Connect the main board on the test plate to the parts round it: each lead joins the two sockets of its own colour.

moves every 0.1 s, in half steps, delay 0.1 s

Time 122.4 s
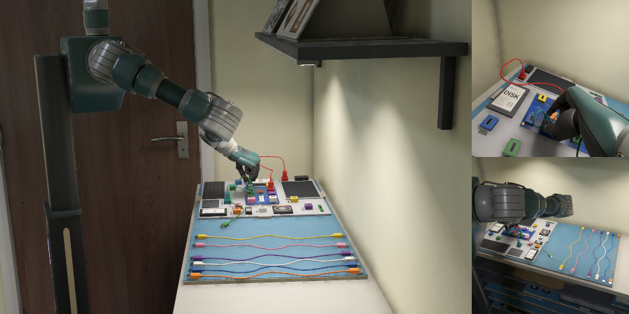C513 R506625728505595531600496497003t515535624i516560625m507545563r490543556l478542551e486558634

R497502494467498500500
R500498500480498499500t501515495i502485495
R497498503t501509497i502490497
Rt501508498i502491497
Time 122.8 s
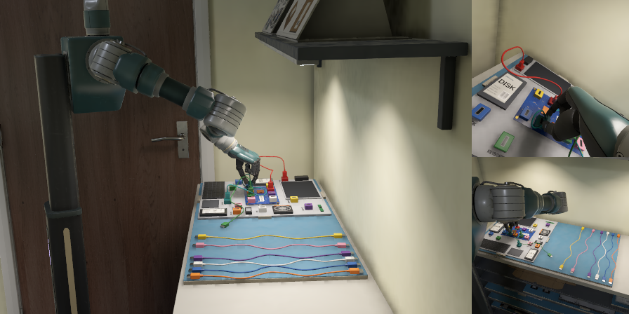C513 R506626726505599511600495499003t515534624i516560626m507545563r490543556l478542551e488557641

R497498500
Ri501491497m500500501
hold
hold
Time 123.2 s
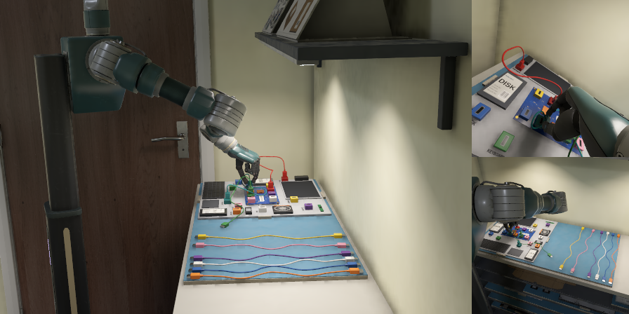C513 R506626726505599511600495499004t515533625i516560625m507545563r490543556l478542551e488557642

R497494503
R497488503501500499500
R499484499514502501500e500492476
R499486493530502503500e494494452
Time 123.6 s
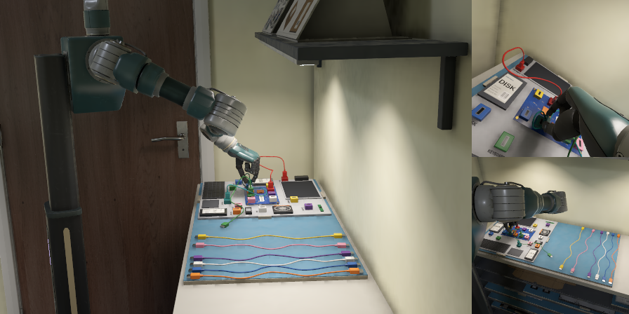C513 R505625726505599511600495499004t515533625i516560625m507545563r490543556l478542551e488556641

R498486491535502503500
R496490490535504503500t501510497
R496492490532504503500
R496496490525502501500
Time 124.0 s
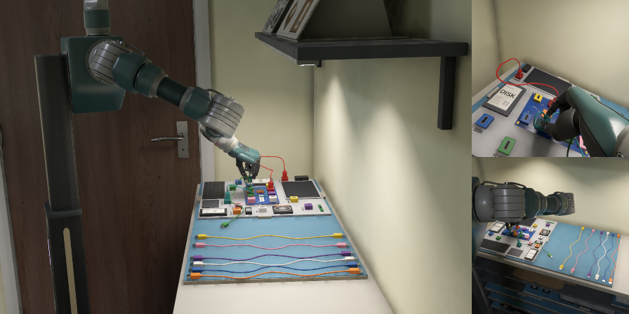C513 R506622725504594533600497496004t515533625i516560625m507545563r490543556l478542551e486556631

R495498494514500501500t501509498r500500501
hold
hold
hold
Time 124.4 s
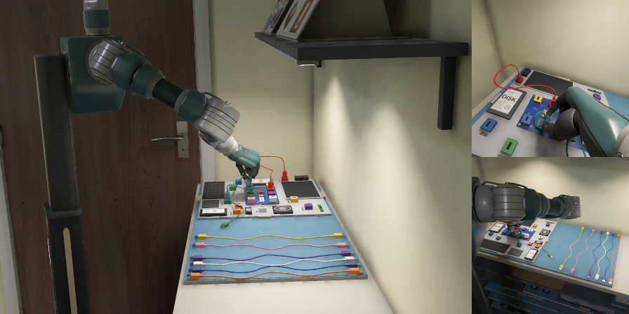C513 R505621724503590544600499495004t515534625i516560625m507545563r490543557l478542551e483557624

R498500510
R498500518500498500500
R497506524
R497510524500496500500
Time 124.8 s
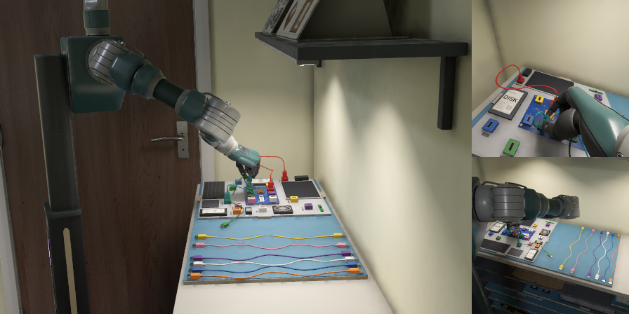C513 R505621726503590544600499495004t515534625i516560625m507545563r490543557l478542551e483558626

R496510517
R498510507
R499508501
R499506501
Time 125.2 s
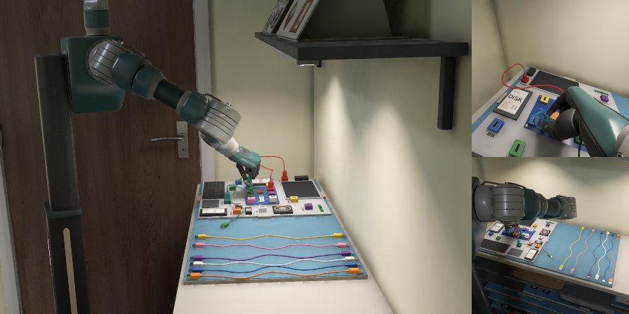C513 R505624729502590544600499497004t515534625i516560625m507545563r490543557l478542551e484559629

R499504501e504494502
hold
R499502501
R500502500
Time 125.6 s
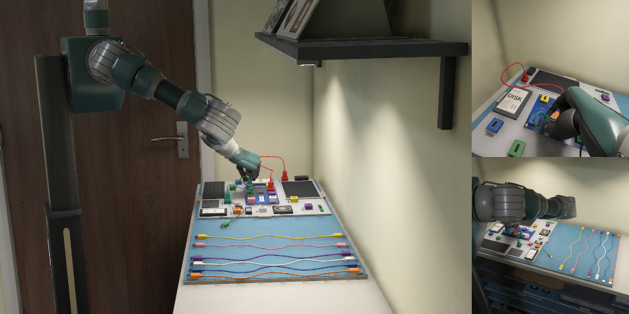C513 R506625729502590544600499497004t515534625i516560625m507545563r490543557l478542551e484559629

R500504500
R497504500
R497504500t501510497
R497504500497500500500i501492498r500500499
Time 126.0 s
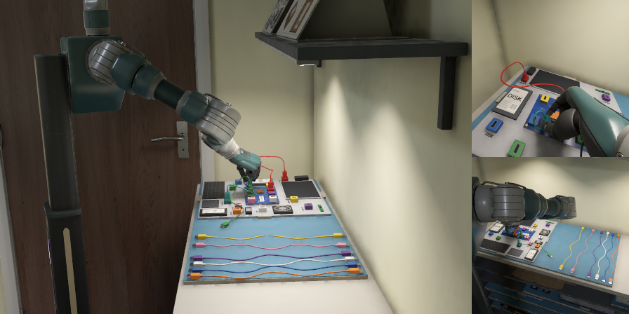C513 R506625729502590544600499497004t515533625i516560625m507545563r490543557l478542551e484559629

R499502499486498499500t501511496i502490497
R497500497475498499500t501513496i502488497
R497500494467498500500t500514495i502486495m500500499
R497500494467498500500t500515495i502484495
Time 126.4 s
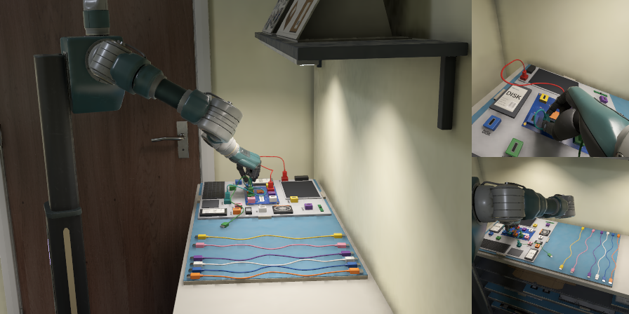C513 R506625728502593536600499498003t516534624i516560626m507545563r490543556l478542551e485558632

R496502493466496498500t500516494i503482493
R496502493467498500500t500517494e515484540
R496500496479498500500i503482493
hold
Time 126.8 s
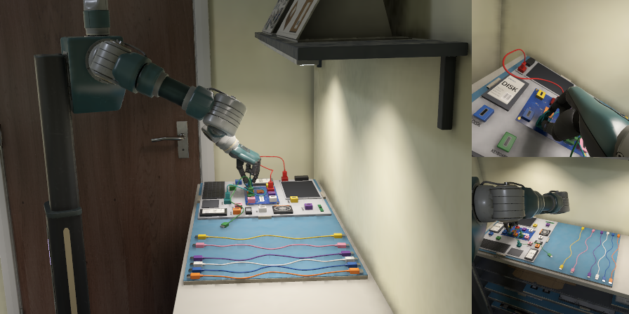C513 R506626727502599515600498501003t516535624i517560626m507545563r490543556l478542551e488556640

R497502497
hold
R497502500499500499500
hold
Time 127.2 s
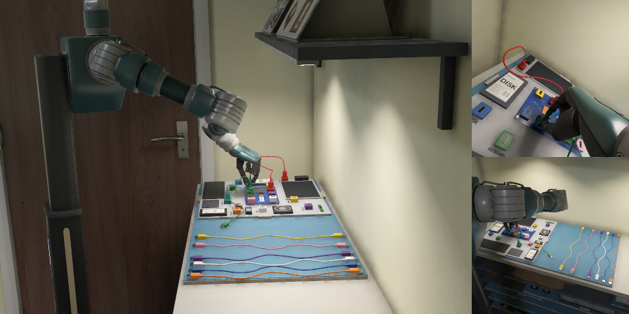C513 R506625726501599511600498501003t516534624i517560626m507545562r490543556l478542551e489555641

hold
hold
R496502501500502494500t500521492i503479492
R494502503500502492500t502531486i505469485m500500501
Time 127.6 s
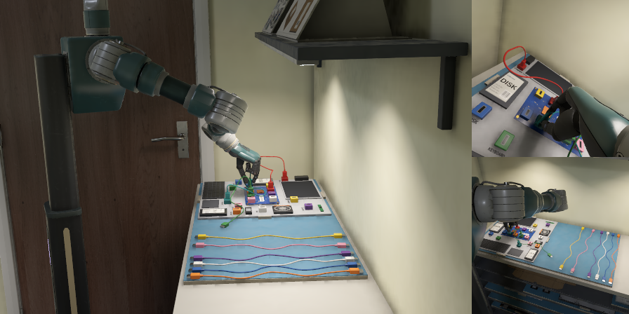C513 R506626726502599511600498501003t516535624i517560626m507545562r490543556l478542551e489555641

R494504503502502493500t502534484i505467483
R497506500i505466482
R497510500500500497500t504534483
R497514500499500496500m500500499
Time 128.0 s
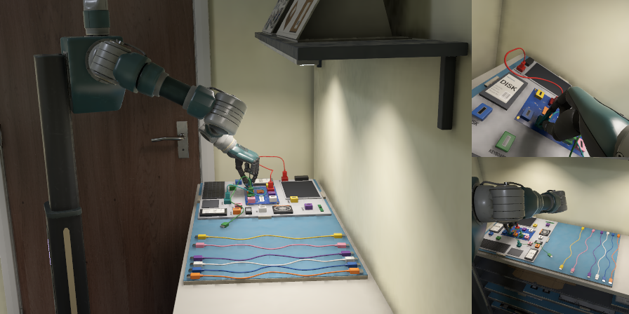C513 R505626726506599512600494500002t515535624i516559626m507545563r490543556l478542551e488556642

R497518500
R497520497499500499500
R496522496497500494500
R496524496498500491500
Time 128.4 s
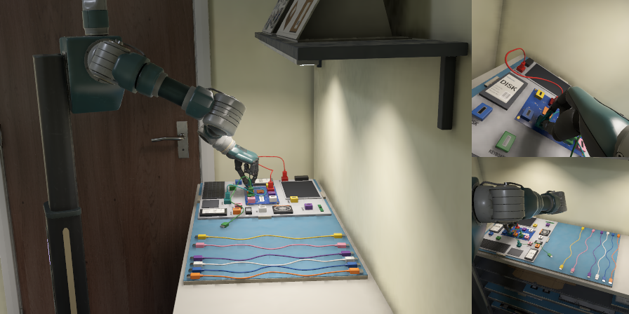C513 R505626726509599512600491500001t515536624i516560626m507545562r490543556l478542551e488557642

R499520499498500504500
R503520500498500518500
R501520501498500507500
R494520503499500487500e497510511
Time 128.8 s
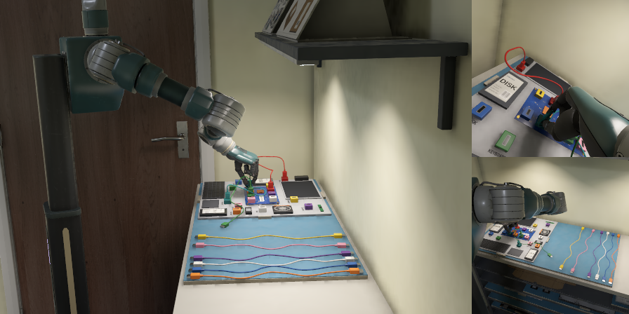C513 R505627726507599512600493500001t515536624i516560626m507545562r490543556l478542551e488557642

R496516501499500496500
R503514500499500514500
R500514497500500506500t505532485
R495514497499500487500
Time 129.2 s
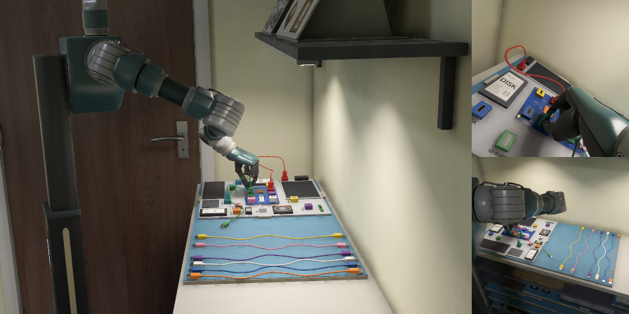C513 R505628726506599512600494500001t515536624i516560626m507545562r490543556l478542551e488557642

R494516500499500490500
R499516501498500504500
hold
R499516501498500504500t505533484
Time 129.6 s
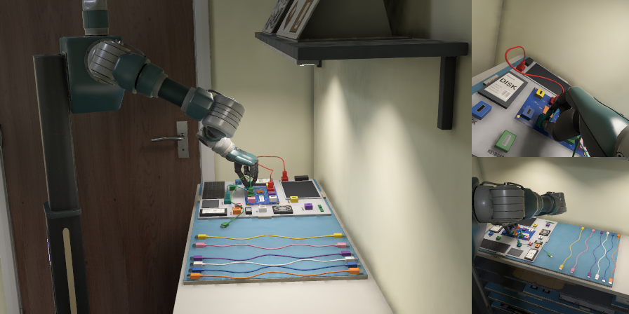C513 R505628726510599512600490500002t515535624i516559626m507545562r490543556l478542551e487558643

hold
hold
R499506501t503527489i505472487r500501499l500500499
R500498503500500500500t502519493i503479492
R500494503t501515495i502484494
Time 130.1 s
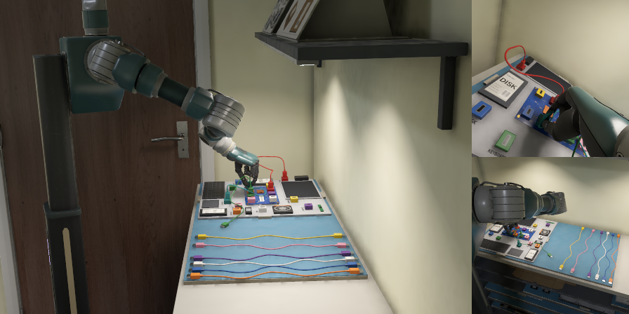C513 R505628726508599511600492500002t515535624i516559626m507545562r490543556l478542551e487557643

R499492501t501512497i502488496
Rt502510497i502490497
Rt501508498i501492498m500500501r500500501l500500501
Rt501508498i501494498m500500502r500499502l501499502
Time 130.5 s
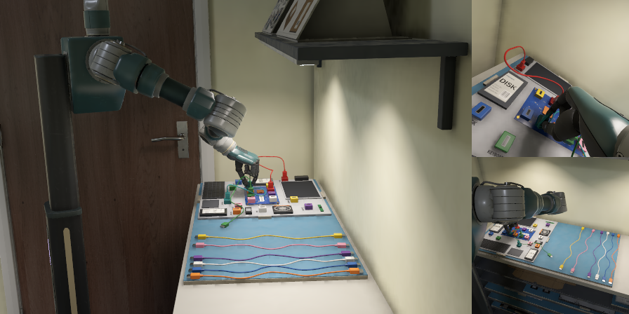C513 R506627726508599512600492500004t515533625i516560626m507545562r490543556l478542550e488557642

Rt501507498i501494498m500500503
Rt501505499i501496499
Rt500502500i500499500m500500499r500500499l500501500
Rt500499500i500501500r500501499l499501499
hold
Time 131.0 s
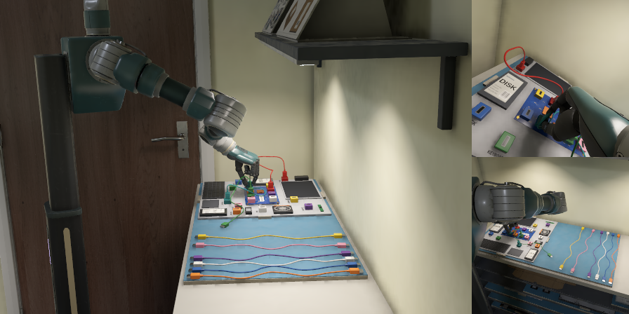C513 R506627726508599512600492500005t515532625i516560626m507545565r490542557l478541552e488557642

Rt500499500i499502500
Rt500498500i499503500
Rt500495500i499506500m500500501r500499501l501499501
Rm500499505r500498504l500500503
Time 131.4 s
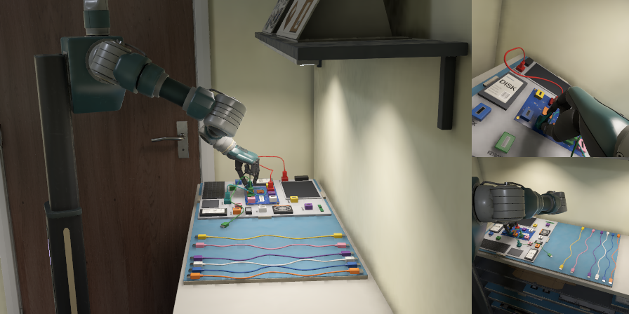C513 R506627726508599512600492500009t514530625i515563626m507545563r490543556l477542551e488557642

Rt501497499m500499504r500500504l501499504
Rt501500499m499499507r500500504l501498506
Rr500500504
Ri500499499m500500505r500499502l500500502
